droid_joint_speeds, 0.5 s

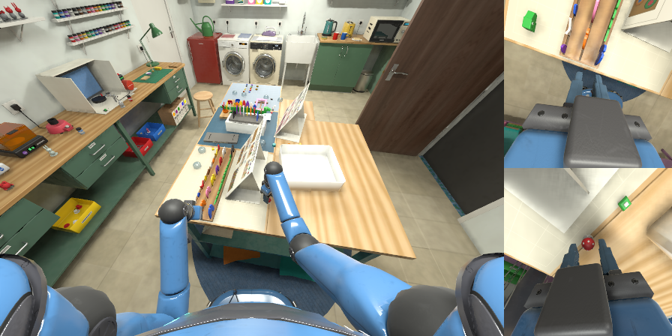R joints -14 26 76 0 -102 -30, 573 -91 865, 0 0 -100, 70 -72 0, 40. L joints 4 -8 135 1 -103 -3, 434 233 966, 41 0 -91, 0 -100 0, 22. Torso joints 706. Base. Head 0 49. Camera 109 0 1630, 66 0 -75, 0 -100 0

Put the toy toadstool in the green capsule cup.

[0.00, 0.00, -0.06, 0.00, 0.05, 0.00, 0.58, 0.00, 0.00, 0.00, 0.00, 0.00, 0.00, 0.76, 0.000, 0.000, 0.000, 0.000, 0.00, 0.00]
